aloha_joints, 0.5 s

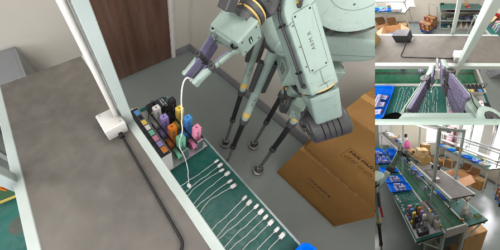R joints 14 124 39 81 108 108 -46, 500 -438 643, 53 -63 -57, -76 -65 0, 11. Torso joints 616. Base. Camera 831 -431 928, -57 -4 -82, -8 100 0
[0.238, 2.159, 0.680, 1.421, 1.877, 1.890, -0.801, 0.09, 0.616, 0.000, 0.000, 0.000]

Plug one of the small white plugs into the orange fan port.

[0.156, 2.119, 0.584, 1.675, 1.829, 1.959, -0.950, 0.00, 0.616, 0.000, 0.000, 0.000]
